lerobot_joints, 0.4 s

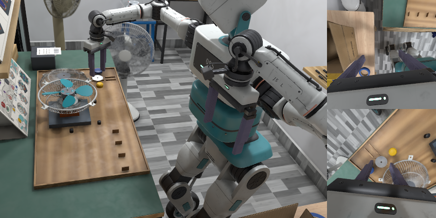R joints 97 90 -101 94 -90 86 64, 368 -554 58, 0 0 -100, 87 49 0, 62. L joints 137 67 -93 123 130 -112 64, 281 279 307, 0 0 -100, 0 -100 0, 128. Torso joints 334. Base. Camera 788 803 865, -42 -70 -58, -89 45 10
{"right_j1.pos": 96.8, "right_j2.pos": 90.3, "right_j3.pos": -100.7, "right_j4.pos": 93.8, "right_j5.pos": -90.4, "right_j6.pos": 86.1, "right_j7.pos": 64.0, "right_grip.pos": 48, "left_j1.pos": 136.9, "left_j2.pos": 66.6, "left_j3.pos": -92.7, "left_j4.pos": 123.1, "left_j5.pos": 129.5, "left_j6.pos": -112.0, "left_j7.pos": 64.0, "left_grip.pos": 100, "t1.pos": 334.3, "forward.pos": 0.0, "left.pos": 0.0, "turn_left.pos": 0.0}

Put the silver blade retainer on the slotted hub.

{"right_j1.pos": 94.6, "right_j2.pos": 90.0, "right_j3.pos": -102.1, "right_j4.pos": 93.2, "right_j5.pos": -90.5, "right_j6.pos": 82.6, "right_j7.pos": 63.8, "right_grip.pos": 48, "left_j1.pos": 136.9, "left_j2.pos": 66.6, "left_j3.pos": -92.7, "left_j4.pos": 123.1, "left_j5.pos": 129.5, "left_j6.pos": -112.0, "left_j7.pos": 64.0, "left_grip.pos": 100, "t1.pos": 334.3, "forward.pos": -0.1, "left.pos": 0.0, "turn_left.pos": 0.0}
